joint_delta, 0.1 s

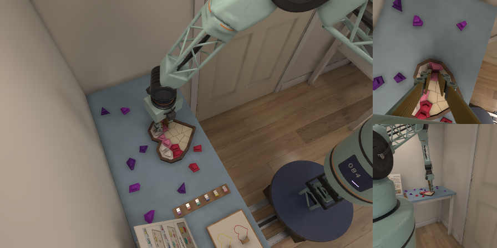R joints 36 55 94 -14 25 55, 717 -536 43, 3 -14 -99, -98 -19 0, 26. Torso joints 202. Base. Camera 860 -7 986, -22 -45 -87, -90 43 1

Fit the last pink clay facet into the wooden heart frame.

R500495501502503498500 B500500500
